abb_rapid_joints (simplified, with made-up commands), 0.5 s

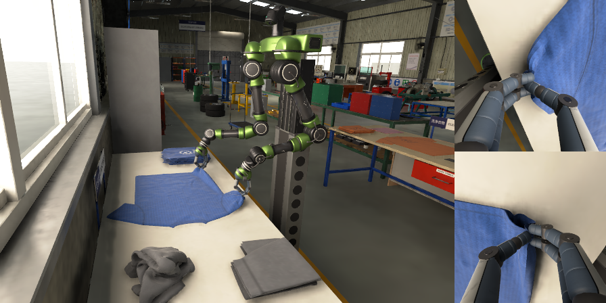R joints 22 -18 103 28 -55 133, 391 -299 48, 0 0 -100, -97 -26 0, 0, tips 0 -6 141, 12 6 144, -12 5 144. L joints -3 -39 116 15 -39 156, 265 192 56, 0 0 -100, 95 -31 0, 0, tips 0 -1 139, 12 -2 143, -12 -3 143. Torso joints 766. Base. Camera 812 1627 746, -29 -91 -28, -96 29 3
T_ROB_R: MoveAbsJ [21.7,-17.5,102.6,28.0,-54.6,133.2], v10, fine, tool0;
T_ROB_R: g_MoveTo 0.0;
T_ROB_R: Set_thumb [0.0,-6.0,141.2];
T_ROB_R: Set_index [11.5,6.0,143.6];
T_ROB_R: Set_middle [-11.5,5.5,143.6];
T_ROB_L: MoveAbsJ [-3.2,-39.1,116.2,15.5,-39.2,156.3], v10, fine, tool0;
T_ROB_L: g_MoveTo 0.0;
T_ROB_L: Set_thumb [0.0,-0.8,139.1];
T_ROB_L: Set_index [11.5,-2.1,142.8];
T_ROB_L: Set_middle [-11.5,-2.8,142.8];
Set_torso [765.6];
Set_base [0.0,0.0,0.0];

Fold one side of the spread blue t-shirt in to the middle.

T_ROB_R: MoveAbsJ [21.6,-17.5,103.8,27.5,-55.7,133.9], v20, fine, tool0;
T_ROB_R: Set_thumb [0.0,14.1,128.7];
T_ROB_R: Set_index [11.5,-11.0,134.6];
T_ROB_R: Set_middle [-11.5,-11.7,134.8];
T_ROB_L: MoveAbsJ [-3.2,-39.3,117.9,15.0,-40.6,156.9], v20, fine, tool0;
T_ROB_L: Set_thumb [0.0,-15.9,129.4];
T_ROB_L: Set_index [11.5,12.7,134.4];
T_ROB_L: Set_middle [-11.5,12.9,134.5];
Set_base [0.1,0.1,0.0];
